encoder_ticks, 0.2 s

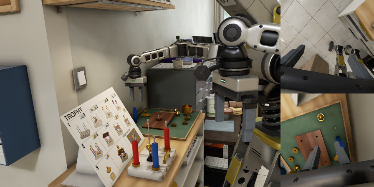R joints 101 72 -108 86 94 -83 -40, 442 -453 163, 0 0 -100, 80 -60 0, 37. L joints 139 77 -119 117 -72 102 -140, 342 344 305, 0 0 -100, 0 -100 0, 110. Torso joints 437. Base. Camera 629 843 535, -15 -96 -25, -98 17 -6
3196,2867,824,3026,3118,1102,1590,37,3631,2920,688,3382,1228,3205,451,110,437,0,0,2048

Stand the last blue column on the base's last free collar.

3173,2859,836,2916,3124,1106,1489,37,3631,2920,688,3381,1228,3205,450,110,437,0,0,2048
